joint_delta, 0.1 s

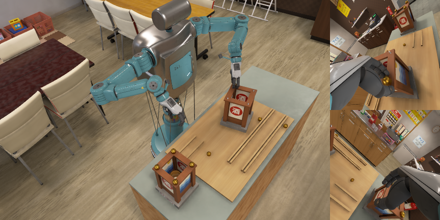R joints 111 89 -91 131 75 -74 44, 400 -361 1155, 0 0 -100, 100 0 0, 46, tips 15 16 124, 21 77 125, 4 77 125. L joints 84 55 -85 126 65 -59 32, 426 139 1053, 0 1 -100, -73 68 1, 33, tips 16 -23 124, 24 -71 125, 6 -71 125. Torso joints 380. Base. Camera 986 -939 2101, -52 45 -73, 73 68 -10

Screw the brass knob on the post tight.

R501500501499502499499501t500500500i500500500m500500500 L458441542556337296838494t500493499i499502500m500502499 T499 B500500500
